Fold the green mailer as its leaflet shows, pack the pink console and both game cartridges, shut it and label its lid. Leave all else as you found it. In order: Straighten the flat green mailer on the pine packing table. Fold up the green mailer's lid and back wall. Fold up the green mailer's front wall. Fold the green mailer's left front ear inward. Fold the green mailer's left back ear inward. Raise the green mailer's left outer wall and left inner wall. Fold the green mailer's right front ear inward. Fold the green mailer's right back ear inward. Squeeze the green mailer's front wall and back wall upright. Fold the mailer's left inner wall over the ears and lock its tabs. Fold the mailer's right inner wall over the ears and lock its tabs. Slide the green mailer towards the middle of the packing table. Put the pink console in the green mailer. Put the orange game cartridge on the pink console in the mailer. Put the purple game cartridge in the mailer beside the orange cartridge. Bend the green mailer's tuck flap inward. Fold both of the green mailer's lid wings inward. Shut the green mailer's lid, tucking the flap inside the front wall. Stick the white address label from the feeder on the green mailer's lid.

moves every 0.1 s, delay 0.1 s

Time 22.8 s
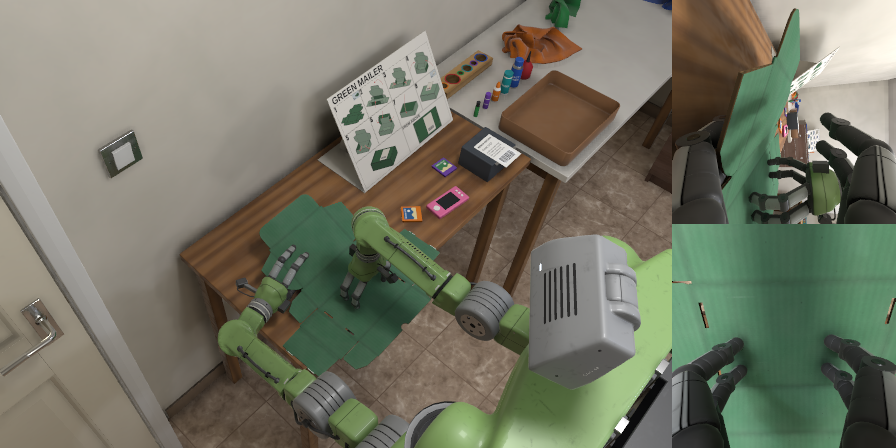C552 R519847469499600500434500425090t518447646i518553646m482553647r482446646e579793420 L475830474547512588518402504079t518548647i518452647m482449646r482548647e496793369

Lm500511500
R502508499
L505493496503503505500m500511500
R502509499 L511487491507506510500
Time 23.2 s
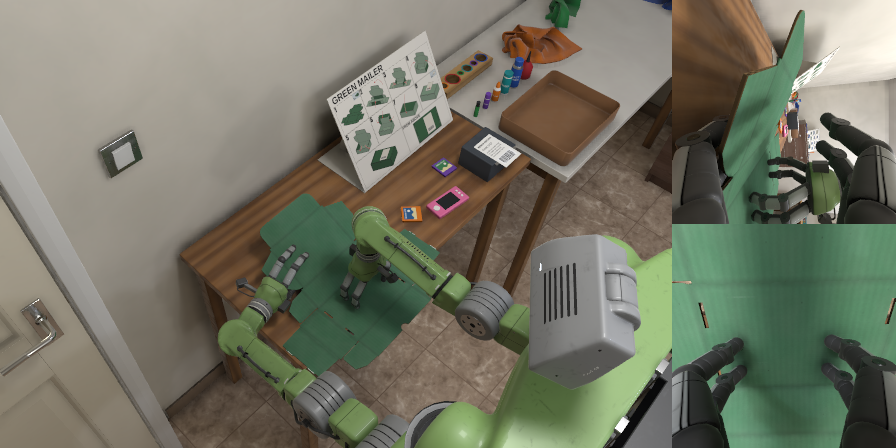C552 R519847469499600500434500425090t518447646i518553646m482553646r482447646e579793420 L475830474547512587519402503079t518548647i518452647m482451646r482548647e496793369

Ri500499500r500501501 L515485488509507513500
L516486487509507514500
L516489486509508514500
Ri500499501 L516491486510508513500m500506500
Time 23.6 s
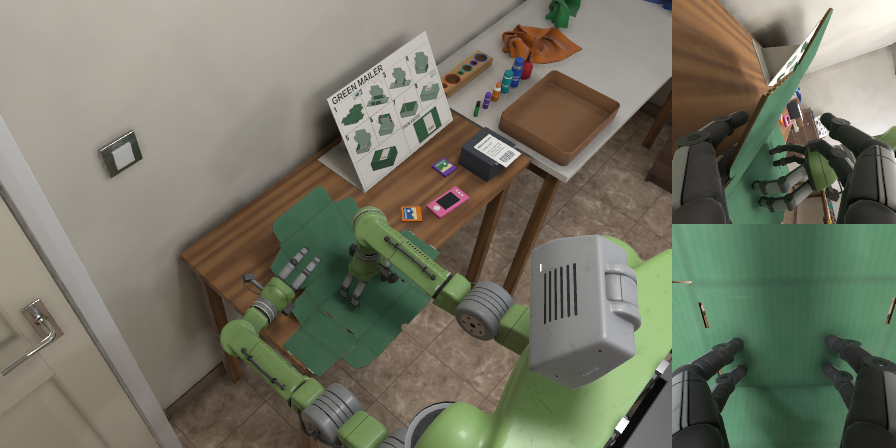C552 R519847469499600500434500425090t518447646i518554646m482553646r482447646e579793420 L481824469553511584538408488079t518548647i518452647m482455647r482548647e500797364

L516492485511507512500
L517493485510507512500m500504500
R502509498503500503500i500498501r500502502 L518495485510505513500m500503500
R503508497508500509500 L518498484511503513500m500502500
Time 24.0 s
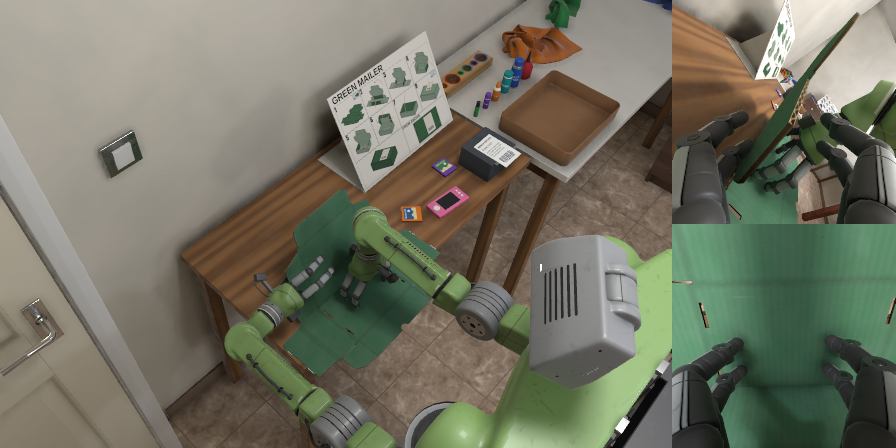C552 R519847469499600501434500425090t518447646i518554646m482553646r482447646e579793420 L488820463559510580553421471080t518548647i518452647m482456647r482548647e504801360

R504507497511501512500 L519500483512501513500m500501500
R504507497512501512500t500500501r500501500 L520500483512501513500
R504508497512501512500t501500501m500501500r500499499 L519502483512501513500m500500499
R504508497513500512500i500498502 L518505484512500513500m500500499
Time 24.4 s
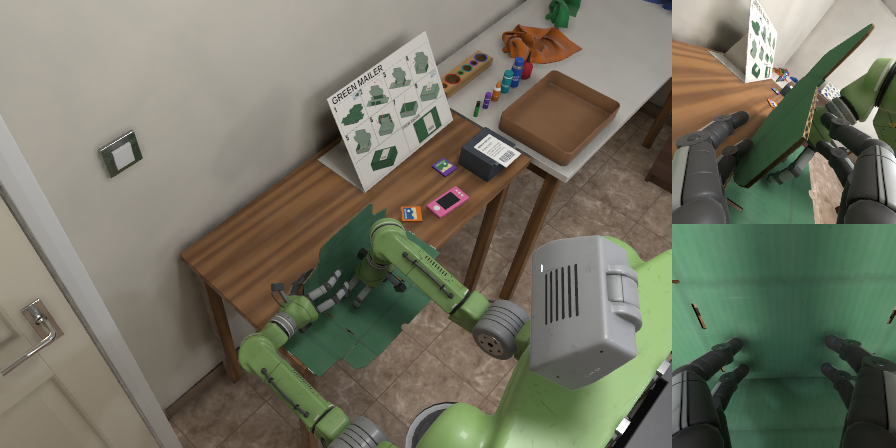C552 R520846469482597515434499425090t518447646i518553646m482552647r482448648e588799413 L496820456559508581567440457080t518548647i518452647m482454647r482548647e513807352

R504509497513500513500t501500501 L518508485512500513500m500501500
R504509498512500513500 L518509484512500513500m500501501
R504510498512501513500 L517512485512500513500
R504510498513501513500t500500501 L517515486512501513500
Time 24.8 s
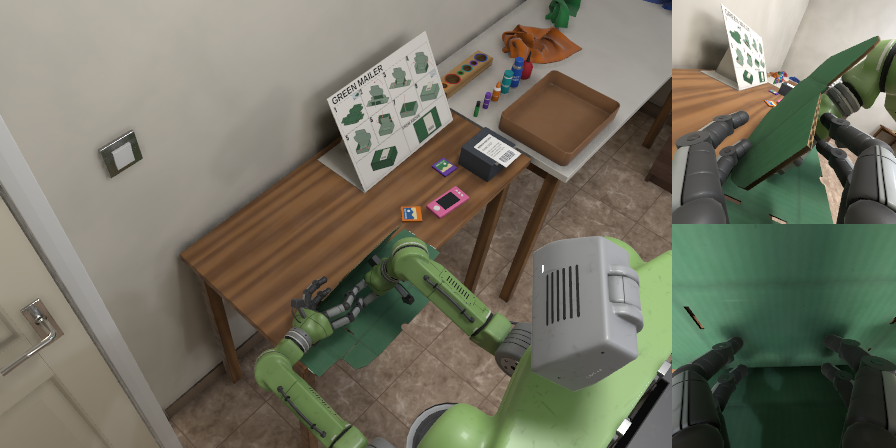C552 R520845468464588530434499425091t519447646i518553647m482553647r482447647e599806403 L504823449557505582578463449079t518548647i518452647m482452647r482548647e521813344

R504511498513500513500 L516517486512501513500m500502500
R504511498513500513500 L516518487512500512500
R503511499509500509500 L511513492508500508500
R501511500
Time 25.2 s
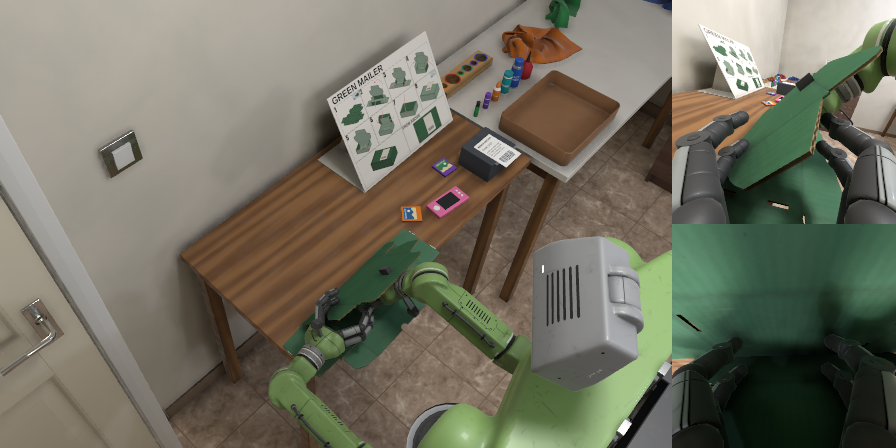C552 R521844467449573545434499425091t518446647i518553647m482553647r482447647e611810393 L511829443556501583582489444079t518548647i518452647m482449647r482548647e527817338

R499511502497500496500 L495498505496501496500m500506500
R498511503492500490500t500501500 L488492511490500490500m500507500
R497512504489500487500 L484488515488500487500m500507500
R498512503489499486500i500497500 L483487516488500486500m500505500
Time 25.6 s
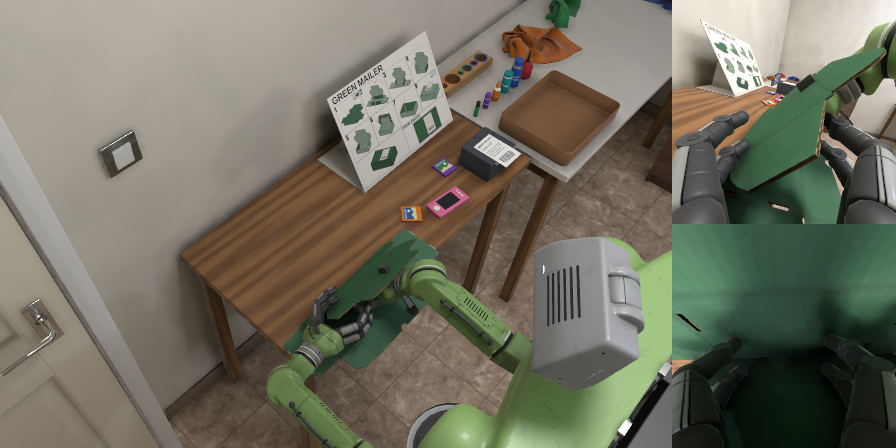C552 R521844468454579540433499425091t518446647i518553647m482553647r482447647e610810395 L508827445557503582581479445079t518548647i518452647m482452647r482548647e527817339

R498512503489499486500t501502500 L483488516488500486500
R499512502489500486500 L483489515487500487500
R500512502489500487500 L483491515488500487500m500501500
R500512501490500487500 L483493516488500487500
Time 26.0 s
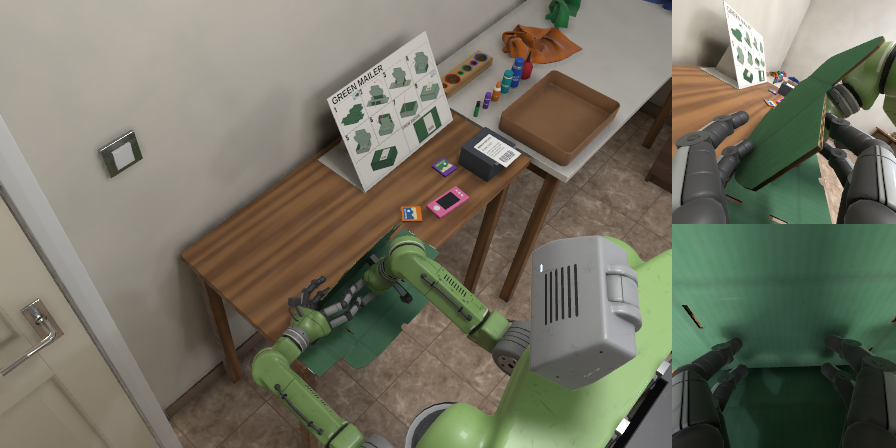C552 R519845469470592526434499425092t518446646i518553646m482553647r482447647e598805404 L501822452558506581574454450079t518548647i518452647m482455647r482548647e520812345

R501512501490500488500t501503501 L484495516488499487500m500499500
R501512500490500488500 L484495515488499487500
R502511499491500489500t501503501i500496502 L484497515489499487500m500499500
R502511499492500490500 L484500515489498488500m500499500
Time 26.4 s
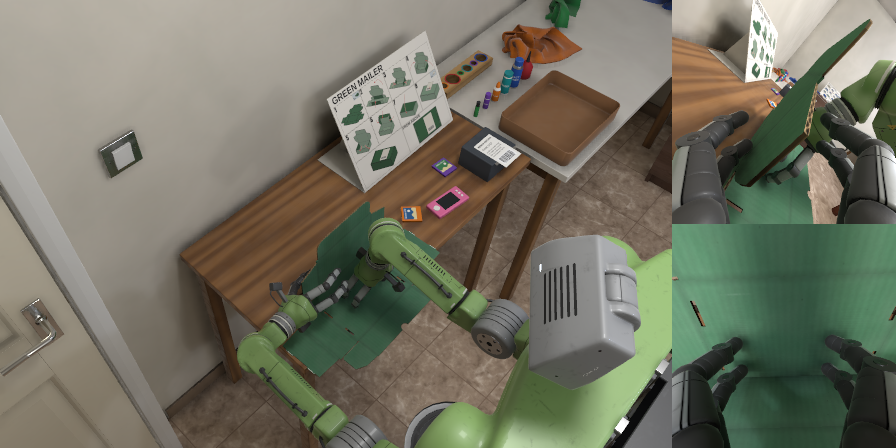C552 R519846469487598512434500425092t518446647i518554646m482553647r482447647e587799413 L494820458559508580563433460080t518548647i518452647m482454647r482548647e512807353

R503511499493500491500 L484502515488498488500m500499500
R503511499493500491500 L484502513489498488500
R503511498495500494500 L476502497492498491500m500499500
L467502477495498495500
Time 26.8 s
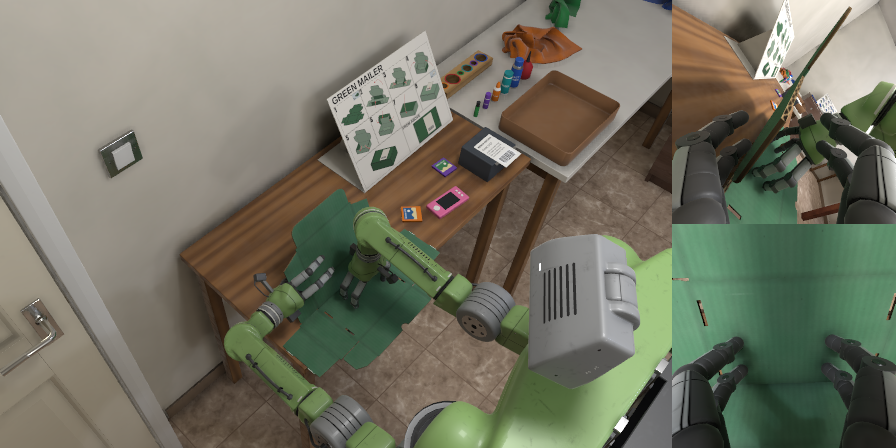C552 R519847470499600500433500425091t519448647i518554647m482553647r482447646e579793420 L486821464559509580549417473080t518548647i518452647m482453647r482548647e504801360

Ri500495501 L462501464497498497500
Ri500495501 L462501463498498498500
Ri500495501 L474500475
Rt500502500i500495501 L490500490499500500500
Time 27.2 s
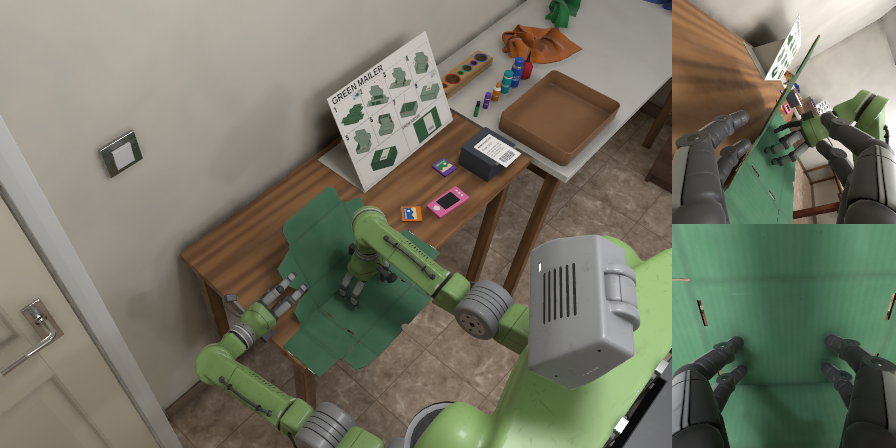C552 R519847470499600500433500425090t519447647i518554647m482553647r482446646e578792421 L470822450557510582546414478080t518548647i518452647m482453647r482548647e497799356

hold
Ri500495501
hold
Rt500501499r500501501
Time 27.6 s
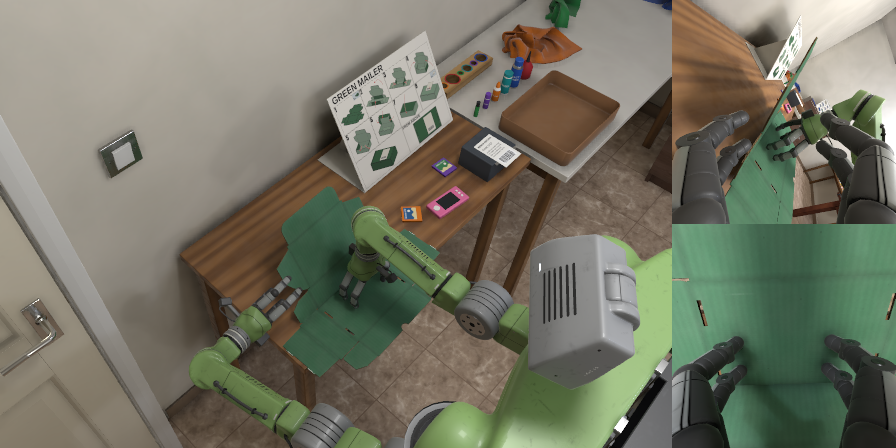C552 R518847470499600500433499425089t519448646i518553647m482553647r482446646e578792420 L469822449557511581546414479079t518548647i518452647m482453647r482548647e496798355

hold
hold
Rt500499500i500495501r500502501
hold
L502500501
Rr500503501
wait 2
L516503486497500498500
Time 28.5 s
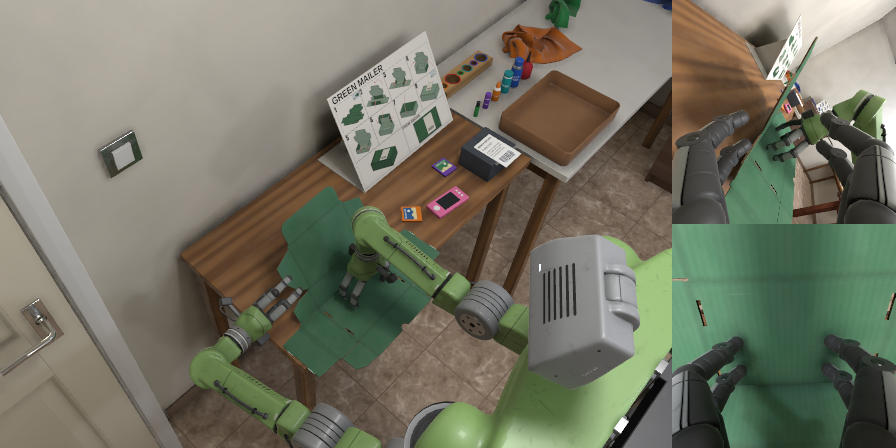C552 R518847469499600500433499425090t519447646i518553647m482553647r482446646e578792420 L470822449557511581546414479079t518548647i518452647m482453647r482548647e496798355

Rr500504501 L531507471494501496500
L539509464492501494500
L539508466492502494500
L541509471494502495500
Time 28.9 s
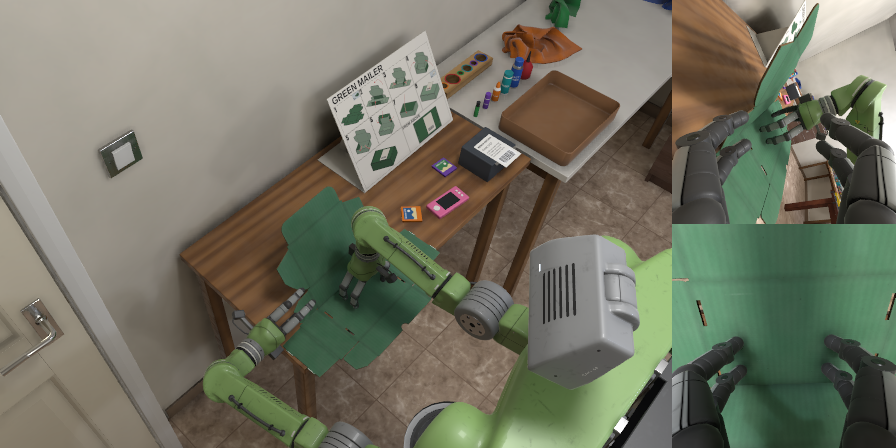C552 R518847470499600500433499425090t519447646i518553647m482553647r482446646e578792420 L480824439558514580542410485079t518548647i518452647m482453647r482548647e507804346

L544508477496502496500
Rr500504501 L549506487499502497500
L553505494
Rr500505501 L554505497501502499500
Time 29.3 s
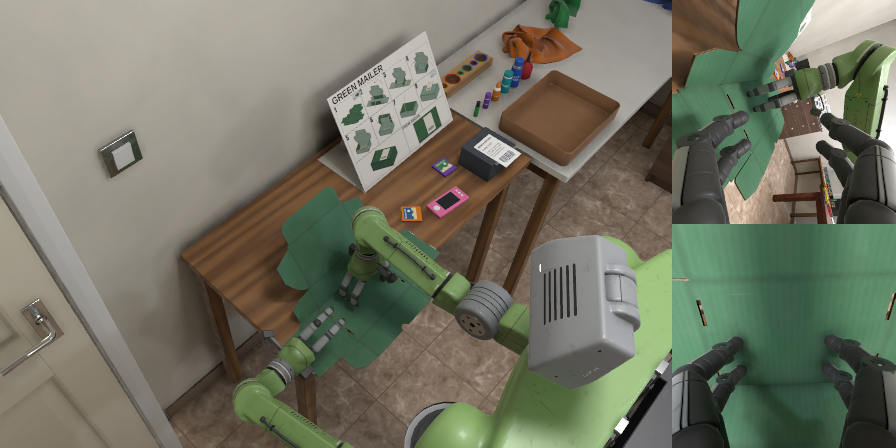C552 R518847470499600500433500425090t519447646i518553647m482553647r482446646e578792421 L498827430560516579537407490079t518548647i518452647m482453647r482548647e523809336

Ri500494501 L552505497502502498500
L549506490502501498500
L547508482502500498500
L546509476503500497500
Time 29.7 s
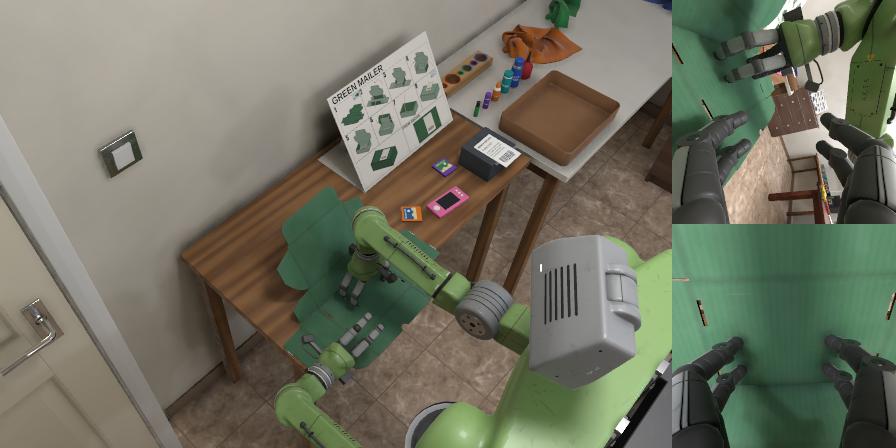C552 R519847470499600500433500425090t519447646i518554647m482553647r482446646e578792421 L520829427561513578535407488079t518548647i518452647m482453647r482548647e538811327

L543511476503500497500
L536522483504498496500
Rr500505502 L526534493505496495500
R504511498 L511538503503496493500
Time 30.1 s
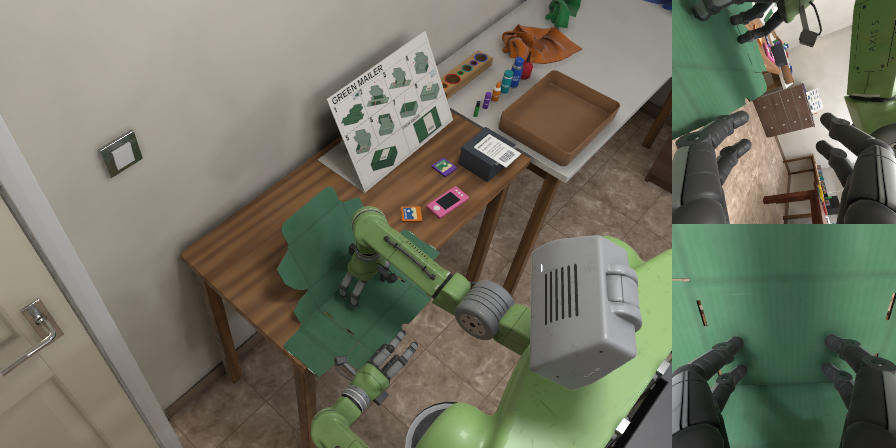C552 R519847470499600500433499425090t519447646i518553647m482553647r482446646e578792421 L538835419560508579532406485079t518548647i518452647m482453647r482548647e550811314

R504513498499499499500 L497532511500498492500
R504514498i500493501r500505501 L486516517499499494500
R504514498499499499500 L481500519
L488487512498499500500
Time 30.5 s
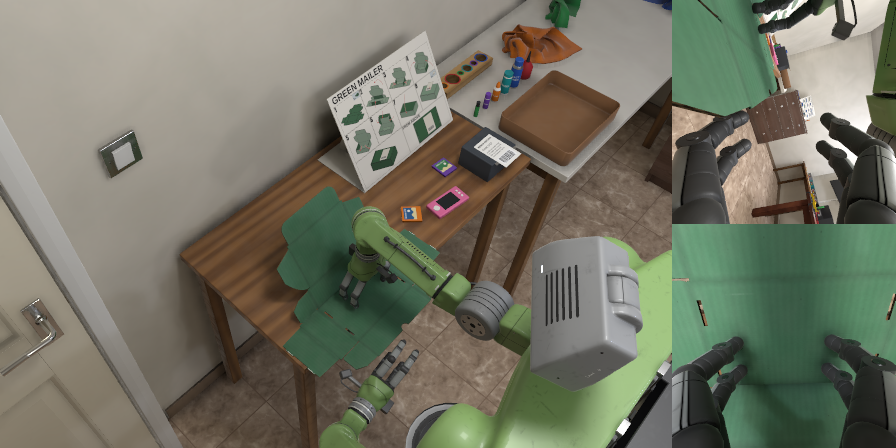C552 R519847470499600501433500425090t519447646i518553646m482553647r482447647e578792421 L538847422558499582522404483079t518548647i518452647m482453647r482548647e546816317

Rr500506501 L498481504496499501500
L501475503494497500500
L499472507492495499500
L494471511491494499500
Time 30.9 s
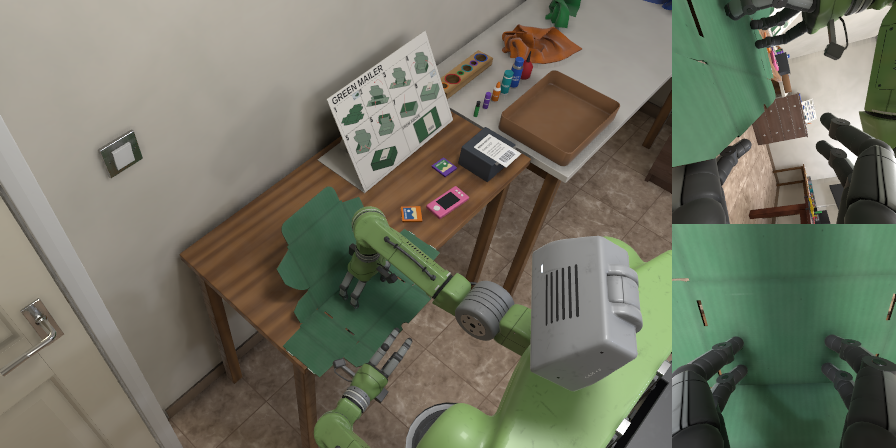C552 R519847470499600501433500425090t519447646i518554646m482553647r482447646e578792421 L535840425556504583523403489082t518548647i518450647m482453647r482548647e546814317

Rm500499500 L489472515491494499500i500506500
Ri500492502 L485475519491495499500i500508500
L482480522491495500500i500509500
L479486524492496501500i500510500
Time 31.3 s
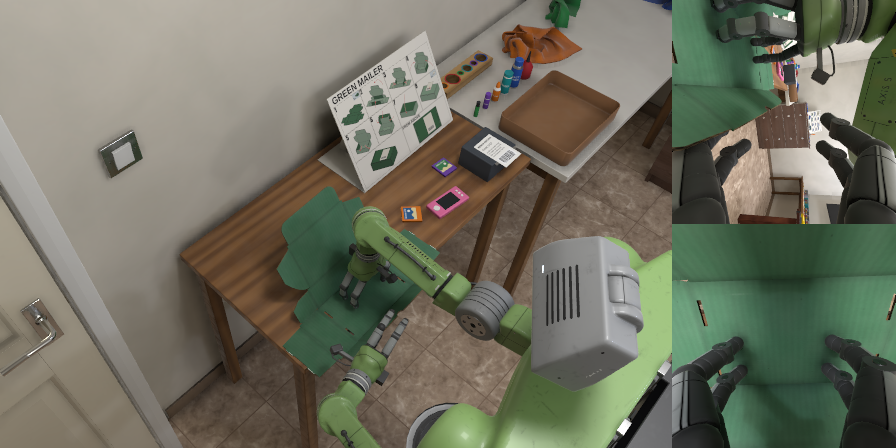C552 R519847470498600501433500425091t519447646i518554646m482553647r482447646e578792421 L532830430549515586520402505085t518548647i518447646m482453647r482548647e547810316

L477492525493497502500i500510500
L476500525495498503500i500511500
Ri500491501 L478507523496498503500
L486507514497499503500
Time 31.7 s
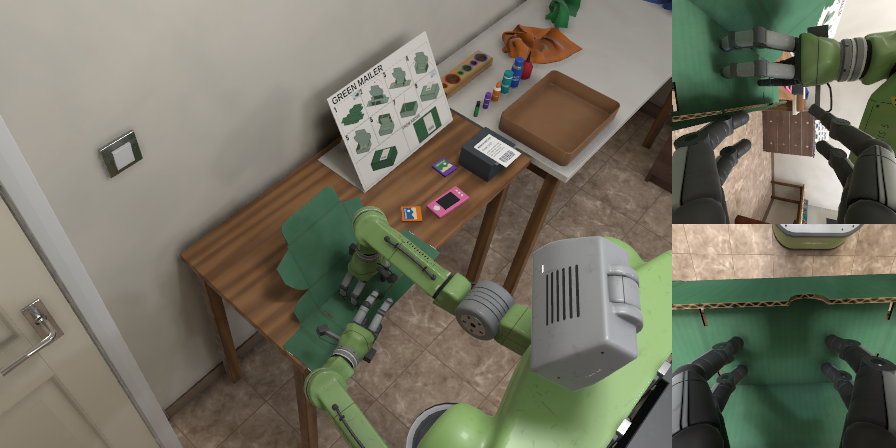C552 R519847470498600501433499425090t519447646i518554647m482553647r482447646e578792421 L523827440546524586520403517077t518548647i518455646m482453647r482548647e540808325

L497503504499500502500i500500501
L512498488503501500500i500497501
L525496474508502498500i500495501
R504513497 L526502468511505499500i500494500
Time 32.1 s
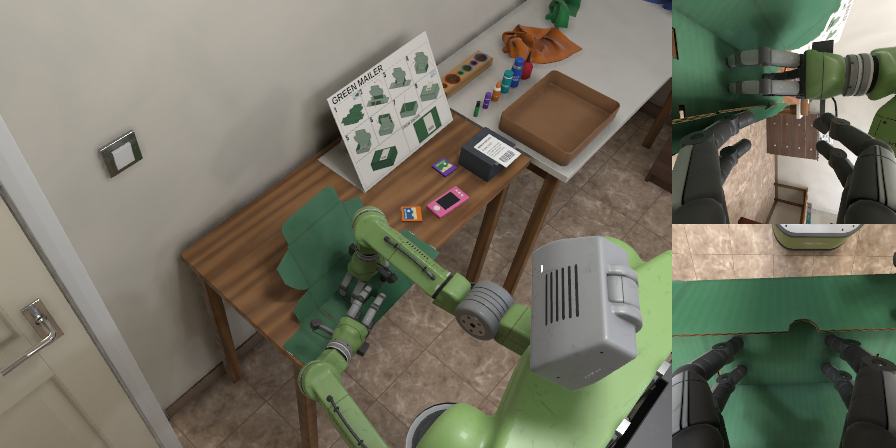C552 R519847470499600501433500425090t519447646i518554646m482553647r482447646e578792421 L521828441545526586522404518073t518548647i518459647m482453647r482548647e539808326

R504512498 L520508470512508501500i500494500
R504510498 L510511474512510503500i500495500
R504508498i500491502r500507502 L502511477513511504500
R504506498 L498511478513512505500
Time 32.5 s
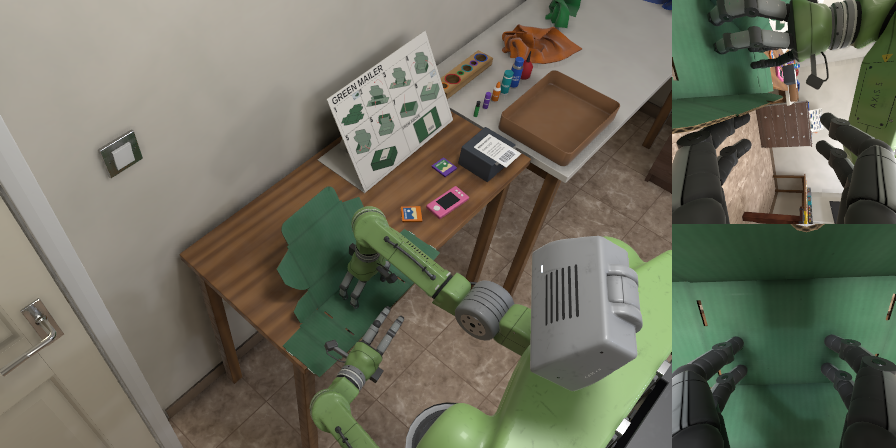C552 R519847470499600501433500425090t519447646i518553646m482553647r482447646e578792421 L530829429552513584524403500079t518548647i518453647m482453647r482548647e546810318

R504503498 L495510476512512505500
R504497498 L484506471508510503500
R504491498i500493500r500505500 L471502465503508501500
R508491501i500501499r500501499 L465501463501507501500
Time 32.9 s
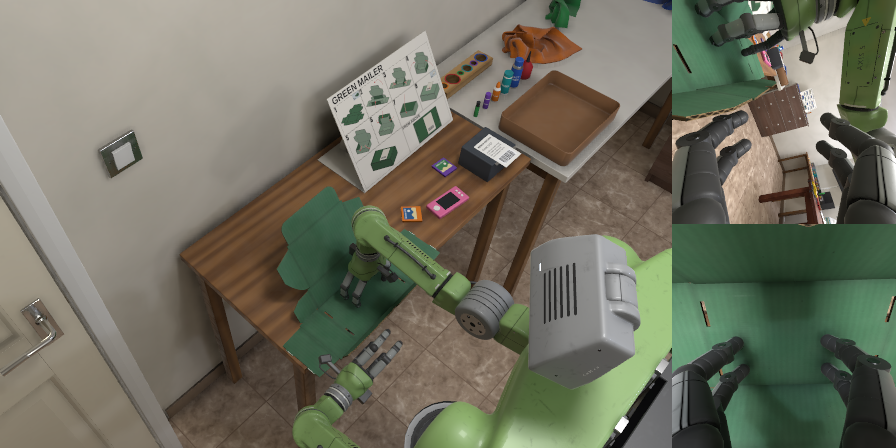C552 R519846469500600500434500425084t519447646i518547648m482553647r482451648e579792420 L526832418564504577528406481080t518548647i518452647m482453647r482548647e544813321

R513496503i500506499r500496499 L465500466501506502500
R511504502i500508499r500494499 L473500481503504507500
R505509501 L482500498506502513500
R502514500 L487500506508501516500
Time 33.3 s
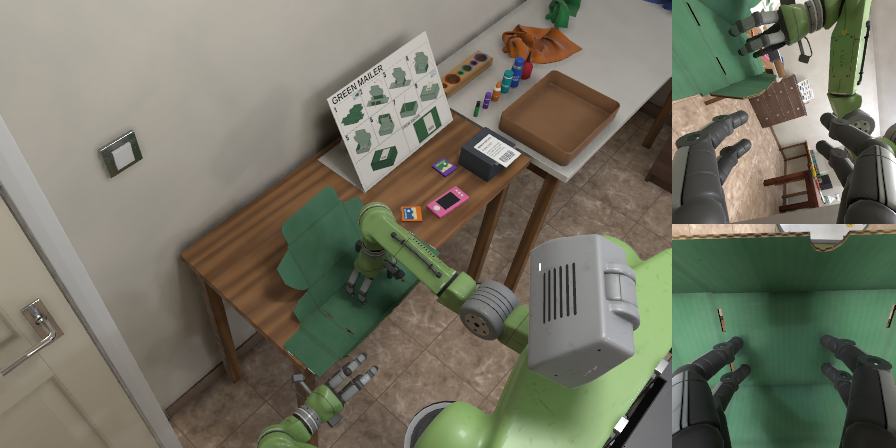C552 R523845470499600500434500425087t519447646i518550647m482553647r482450647e581792420 L513833405569505572531408476080t518548647i518452647m482453647r482548647e536812326

R501514500 L487500507508501517500
R501513499 L487501507508500517500
Rm500501500 L487501508508500517500
L487500509508500517500
